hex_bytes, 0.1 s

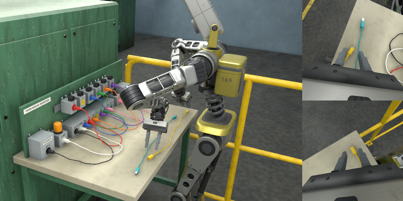R 254 750 1764, 39 81 44, 75 0 -66, 35. L 43 752 1260, -15 81 -57, -97 0 26, 37. Base. Camera 809, 2 38 92, 100 -6 0

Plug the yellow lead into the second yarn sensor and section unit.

8008048057F4800807ADA800800800800800800AAD800800800
